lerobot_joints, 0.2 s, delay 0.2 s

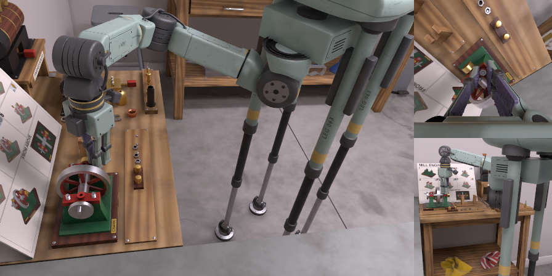R joints 61 102 -76 95 -76 103 -160, 726 -105 116, 0 0 -100, -29 96 0, 14. Torso joints 591. Base. Camera 955 425 666, -56 -51 -65, -73 68 9
{"j1.pos": 60.8, "j2.pos": 102.3, "j3.pos": -75.9, "j4.pos": 94.8, "j5.pos": -76.1, "j6.pos": 102.6, "j7.pos": -159.9, "grip.pos": 12, "t1.pos": 591.3, "forward.pos": 0.0, "left.pos": 0.0, "turn_left.pos": 0.0}

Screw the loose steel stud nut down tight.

{"j1.pos": 61.4, "j2.pos": 105.6, "j3.pos": -78.9, "j4.pos": 95.1, "j5.pos": -73.2, "j6.pos": 99.1, "j7.pos": -116.4, "grip.pos": 8, "t1.pos": 591.3, "forward.pos": 0.0, "left.pos": -0.1, "turn_left.pos": 0.0}
